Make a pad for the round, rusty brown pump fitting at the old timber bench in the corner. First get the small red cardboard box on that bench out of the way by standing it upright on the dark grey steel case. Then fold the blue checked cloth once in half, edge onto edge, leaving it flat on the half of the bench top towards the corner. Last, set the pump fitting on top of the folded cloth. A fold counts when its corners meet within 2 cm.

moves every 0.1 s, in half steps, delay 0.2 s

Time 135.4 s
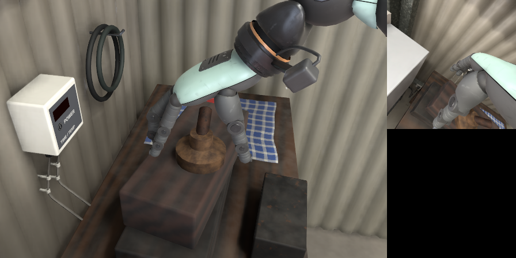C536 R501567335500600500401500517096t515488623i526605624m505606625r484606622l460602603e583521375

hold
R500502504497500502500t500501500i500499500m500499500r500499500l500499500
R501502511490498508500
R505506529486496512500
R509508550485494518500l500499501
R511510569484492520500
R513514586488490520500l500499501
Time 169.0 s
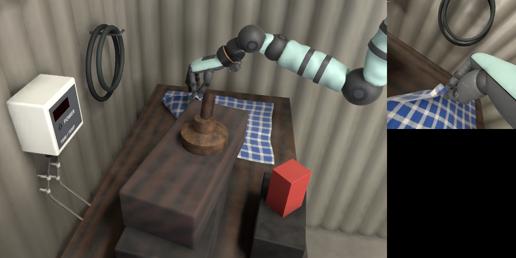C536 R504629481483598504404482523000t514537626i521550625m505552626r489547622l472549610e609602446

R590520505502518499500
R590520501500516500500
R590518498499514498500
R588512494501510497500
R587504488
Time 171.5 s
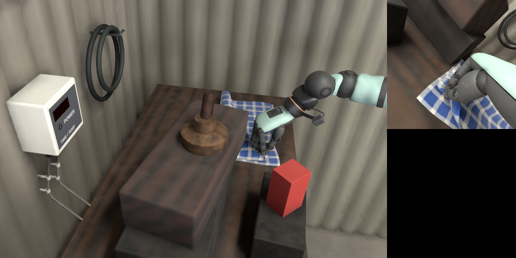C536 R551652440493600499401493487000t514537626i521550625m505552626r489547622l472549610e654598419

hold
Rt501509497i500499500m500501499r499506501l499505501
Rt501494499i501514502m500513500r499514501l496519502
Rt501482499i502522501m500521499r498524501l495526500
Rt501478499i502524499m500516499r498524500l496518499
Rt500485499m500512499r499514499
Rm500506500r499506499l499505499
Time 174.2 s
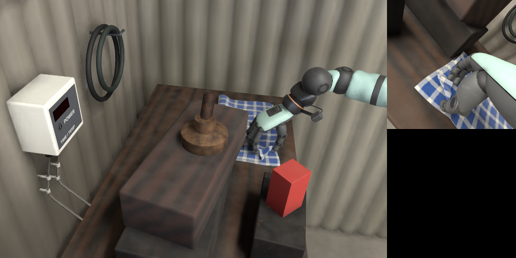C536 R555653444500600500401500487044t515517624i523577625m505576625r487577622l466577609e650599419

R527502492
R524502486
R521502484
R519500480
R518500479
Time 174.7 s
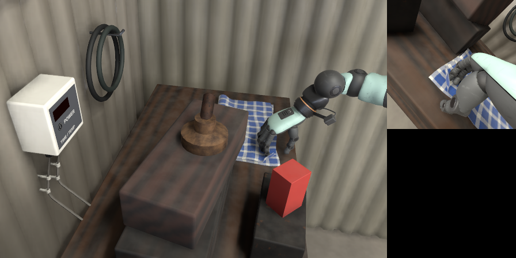C536 R562654442500600500401500487044t515517624i523577625m505576625r487577622l466577609e653596411

R517500481
R515500482
R516500484
R510500490
R503498496
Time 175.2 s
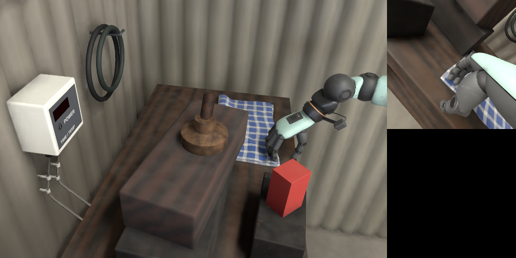C536 R567654437500600500401500486044t515517624i523577625m505576625r487577622l466577609e661593408

R497484504
R495470507
R483460523498506501500
R474456540498512501500
R470458549500516500500
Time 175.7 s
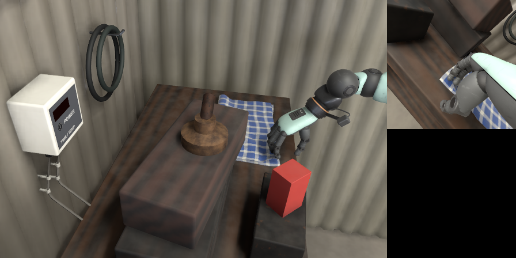C536 R567649437500600500401500487044t515517624i523577625m505576625r487577622l466577609e660592406

R471464546501516497500
R476474536499512498500
R484484525500506500500
R494492510500502500500
hold
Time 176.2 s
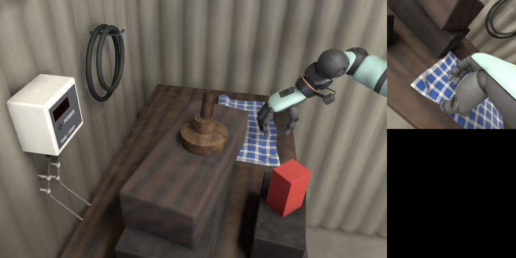C536 R560640449500600500400500500044t515517624i523577625m505576625r487577622l466577609e647599413

hold
hold
R496518489
R496536477500498500500
R502550471500496500500
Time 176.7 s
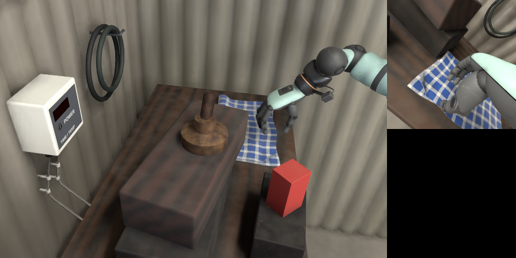C536 R559639449500600500400500500044t515517624i523577625m505576625r487577622l466577609e645600415

R501554477
R505548484
R507538492
R509522491
R512508489
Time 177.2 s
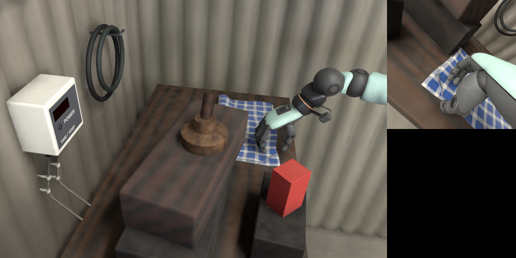C536 R559652443500600500400500499044t515517624i523577625m505576625r487577622l466577609e659596415

R516502487
R513500486
R513500486500498500500
R513500486
R513500486
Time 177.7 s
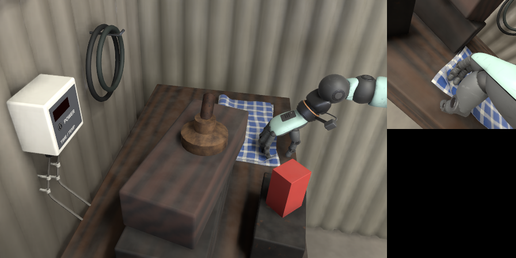C536 R562654440500600500400500498044t515517624i523577625m505576625r487577622l466577609e665594417

R514500488
R512502489
R510504492
R505504497
hold
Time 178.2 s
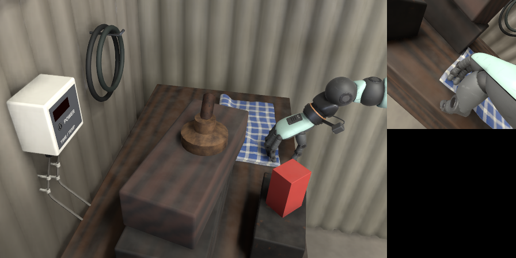C536 R566654436500600500400500498044t515517624i523577625m505576625r487577622l466577609e671591419

Ri500499500
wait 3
Rm500501500
hold
Ri500499500
hold
hold
R499486498
R498470501
R492462514
R484462525500502500500
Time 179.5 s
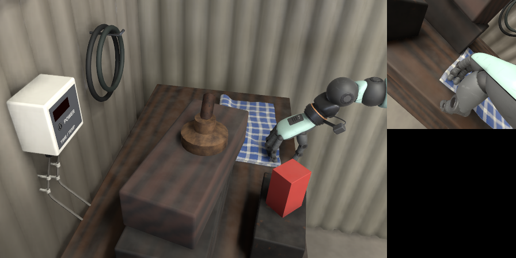C536 R566654436500600500400500498044t515517624i523576625m505577625r487577622l466577609e672591420

R478462535
R478464542500502500500m500499500
R476468543
R482476537499502498500
R488484527
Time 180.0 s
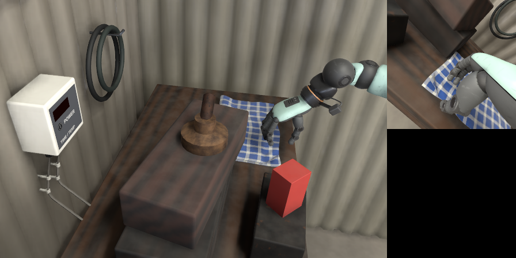C536 R562643443499600500400499499044t515517624i523576625m505577625r487577622l466577609e656595410

hold
R498498501
hold
R498500501
hold
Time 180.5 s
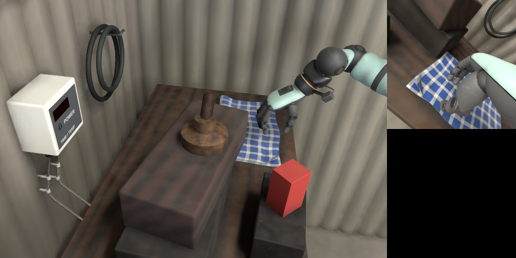C536 R560639449500600500400500500044t515517624i523576625m505576625r487577622l466577609e645600415

hold
R496504493
R493512483503502501500
R495518475
R500520475504500500500
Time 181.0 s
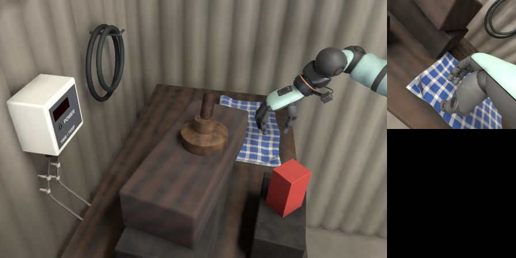C536 R558640449500600500400500500044t515517624i523576625m505576625r487577622l466577609e645599415

R494518481
R497518479504502500500
R496518480505502502500
R497522479505500502500
R496524477504502500500
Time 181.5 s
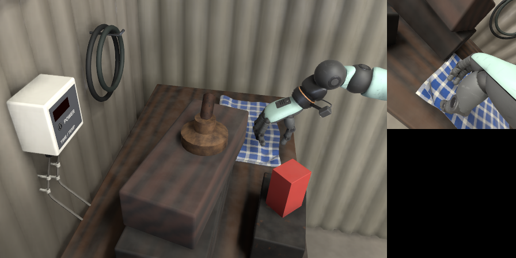C536 R557645442501600503400501501044t515517624i523576625m505576625r487577622l466577609e662596422

R495526475504502500500
R497528481
R500528491
R510518494
R520508491
